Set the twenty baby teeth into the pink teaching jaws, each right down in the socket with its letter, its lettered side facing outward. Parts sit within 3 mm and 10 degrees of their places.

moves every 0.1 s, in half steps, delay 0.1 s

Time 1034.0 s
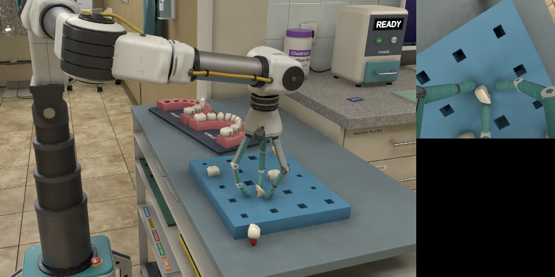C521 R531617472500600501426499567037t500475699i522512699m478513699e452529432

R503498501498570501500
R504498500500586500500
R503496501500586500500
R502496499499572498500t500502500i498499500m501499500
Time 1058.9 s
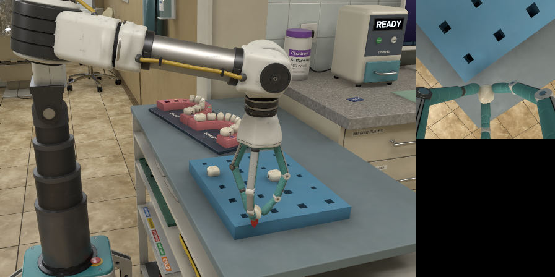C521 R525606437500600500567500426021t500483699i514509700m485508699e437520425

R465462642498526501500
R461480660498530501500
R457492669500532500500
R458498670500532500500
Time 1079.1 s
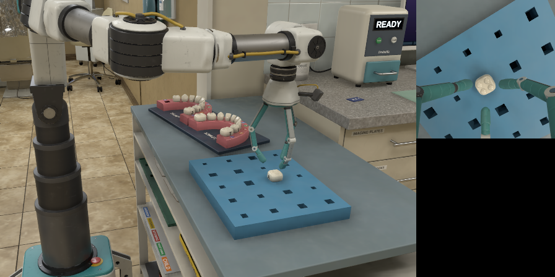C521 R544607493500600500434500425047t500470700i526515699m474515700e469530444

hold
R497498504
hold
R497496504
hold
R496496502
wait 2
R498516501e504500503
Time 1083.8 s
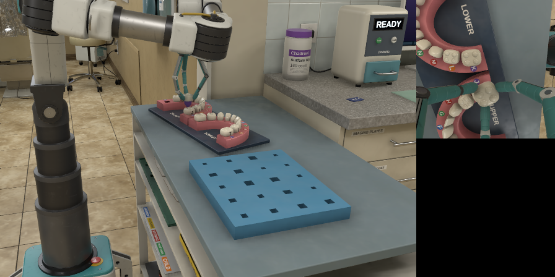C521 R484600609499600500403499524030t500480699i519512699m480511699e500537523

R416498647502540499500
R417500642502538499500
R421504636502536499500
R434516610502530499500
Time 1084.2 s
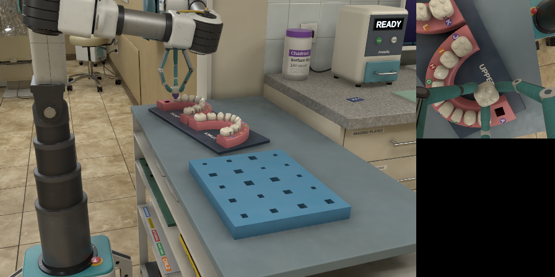C521 R472600633499600500411500545030t500480699i519512699m481511699e495538548

R455532577502522499500
R474538541
hold
R496512505
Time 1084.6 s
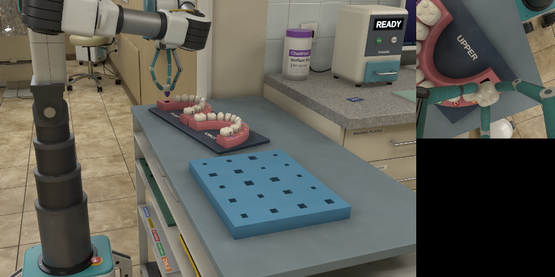C521 R464604648500600500418500557030t500480699i519512699m481511699e488539563

hold
hold
hold
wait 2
R497498499
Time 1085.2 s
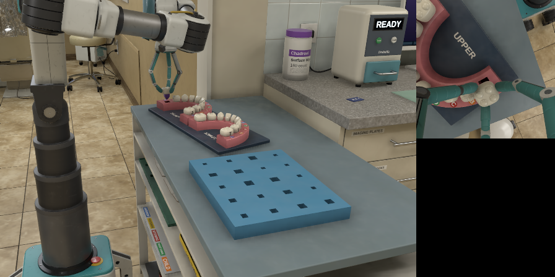C521 R463606649500600500418500558030t500480699i519512699m481511699e487540563

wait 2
R499512498
R500524500499498498500
R500532500
R500534500
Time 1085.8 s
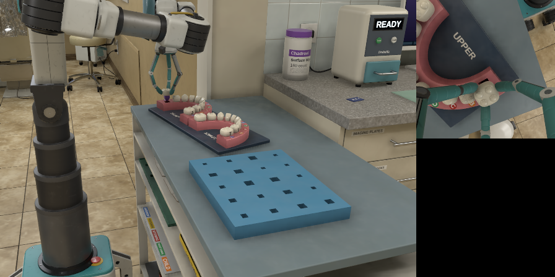C521 R464609648500600500418500557030t500480699i519512699m481511699e487542563

R498532501
R498530501t500509497i489493496m513493496
R498522501t500503499i496498499m504498499
R498514501t500499500i500501500m499500500
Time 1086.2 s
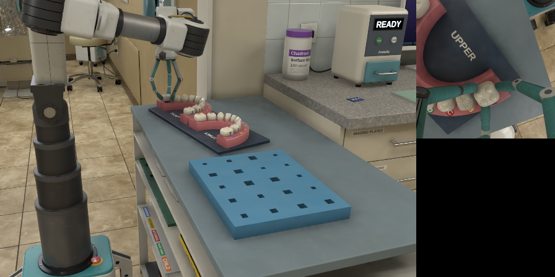C521 R464614648500600500418500557030t500480699i519512699m481511699e487544563

R497506499t500499500i501501500m499500500
Rt500498500i501501500m498501500
Rt500498500i502501500m498501500
Rt500493500i505503500m495503500
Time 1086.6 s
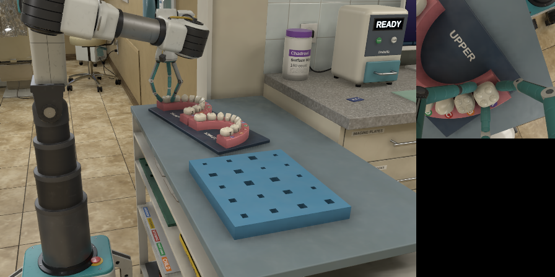C521 R464615648500600500418500557035t500478699i521513699m478512699e487545562

Rt500493500i505503500m495503500
Rt500494500i503502500m497502500
Ri501500500
R498486501
R498464501i501500500
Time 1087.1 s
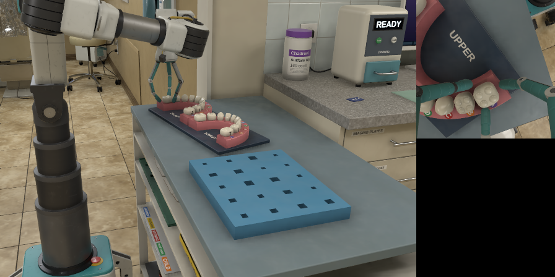C521 R464615648500600500418500557048t500470699i526515699m474515699e487545562

R499434498
R502408492
R516396471
R535394438
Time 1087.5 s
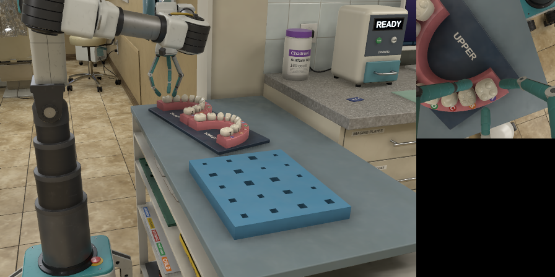C521 R464607648500600500418500557048t500470699i526515699m474515699e488541562

R552400411t500494500i505503500m495503500
R560404393t500488500i510506500m490506500e557430394
R565408385t500484500i514508500m486508500e552428386
R566408383t500483500i515509500m484509500e546410378
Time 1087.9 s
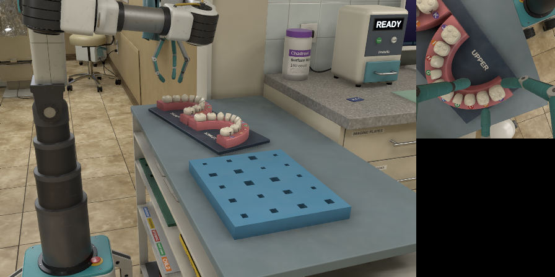C521 R470591636500600500418500557059t500464699i531518699m469518699e494532552

R564412386t500485500i514508500m486508500e535420379
R560416393e526430384
R552426406e516432398
R540440426e508442418
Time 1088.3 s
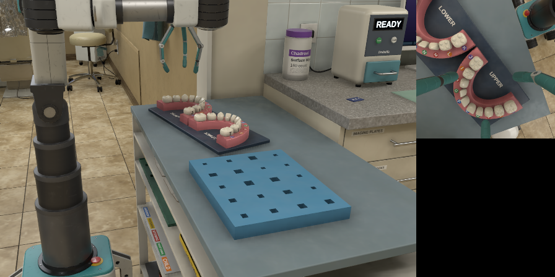C521 R481577618501600501418500557098t500444699i548528699m452528700e500519532

R526458452
R514476475
R504490491
hold
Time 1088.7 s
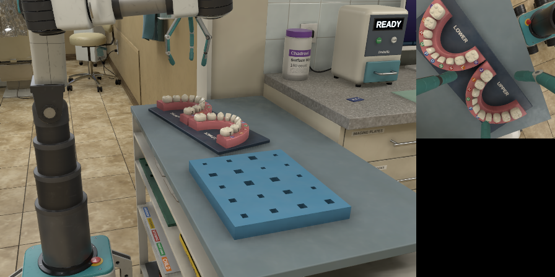C521 R486569607500600500418500557101t500443699i549529699m451528700e501511521

hold
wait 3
R497498504
hold
hold
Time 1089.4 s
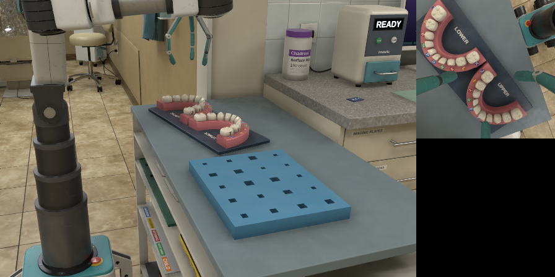C521 R487569607500600500418500557101t500443699i549529699m451528700e501511521

hold
hold
hold
hold
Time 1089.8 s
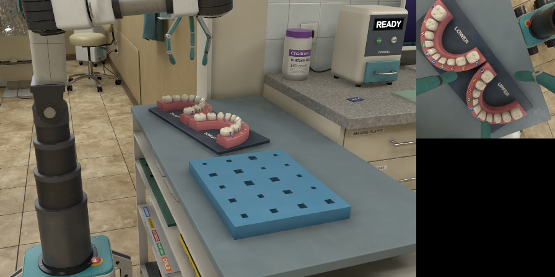C521 R487569607500600500418500557101t500443699i549529699m451528700e501511522

hold
hold
hold
hold
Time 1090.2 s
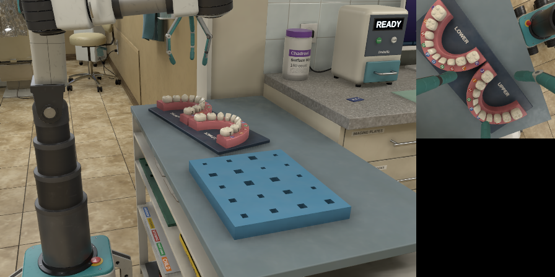C521 R487569607500600500418500557101t500443699i549529699m451528700e501511522

done
